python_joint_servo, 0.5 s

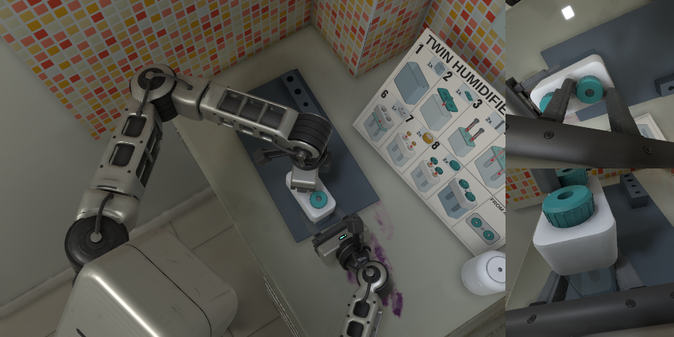R joints 46 -8 -57 50 -80 55 -79, 437 225 61, -17 91 -38, 98 18 0, 51. L joints 74 60 -73 106 -97 95 -164, 427 280 148, 0 0 -100, 49 87 0, 45. Torso joints 470. Base. Camera 258 -7 1108, 8 34 -94, 93 -36 -5
right.servo_j([0.807, -0.135, -1.000, 0.880, -1.401, 0.955, -1.386])
right.gripper.move(0.051)
left.servo_j([1.292, 1.042, -1.276, 1.858, -1.689, 1.665, -2.863])
left.gripper.move(0.045)
torso.move(0.470)
base.move(0.000, 0.000, 0.000)

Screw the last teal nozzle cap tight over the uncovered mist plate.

right.servo_j([0.807, -0.136, -1.000, 0.879, -1.401, 0.956, -1.387])
right.gripper.move(0.041)
left.servo_j([1.259, 1.038, -1.241, 1.857, -1.700, 1.673, -2.057])
